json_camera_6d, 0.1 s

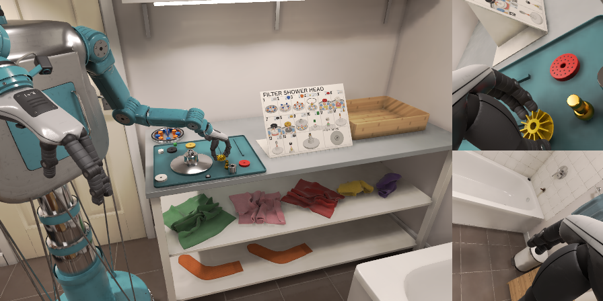R -221 44 434, 3 88 47, 88 20 -43, 96, tips 15 -12 123, 21 106 124, 4 106 125. L -24 22 1289, 3 88 47, -78 32 -54, 37, tips 15 -21 124, 24 -73 125, 7 -73 125. Base. Camera 1465, -3 -88 -47
{"right": {"position": [-0.221, 0.044, 0.434], "rotation": [0.475, -0.426, 0.770, 0.879, 0.203, -0.430], "gripper": 0.096, "thumb": [0.015, -0.012, 0.123], "index": [0.021, 0.106, 0.124], "middle": [0.004, 0.106, 0.125]}, "left": {"position": [-0.024, 0.022, 1.289], "rotation": [0.630, 0.347, -0.695, -0.776, 0.320, -0.543], "gripper": 0.037, "thumb": [0.015, -0.021, 0.124], "index": [0.024, -0.073, 0.125], "middle": [0.007, -0.073, 0.125]}, "base": [0.000, 0.000, 0.000]}

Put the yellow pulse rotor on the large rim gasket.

{"right": {"position": [-0.222, 0.043, 0.434], "rotation": [0.475, -0.426, 0.770, 0.879, 0.203, -0.431], "gripper": 0.096, "thumb": [0.015, -0.012, 0.123], "index": [0.021, 0.106, 0.124], "middle": [0.004, 0.106, 0.125]}, "left": {"position": [-0.060, -0.019, 1.309], "rotation": [0.629, 0.348, -0.695, -0.777, 0.318, -0.544], "gripper": 0.023, "thumb": [0.016, -0.035, 0.121], "index": [0.023, -0.065, 0.124], "middle": [0.007, -0.066, 0.123]}, "base": [0.000, 0.000, 0.000]}
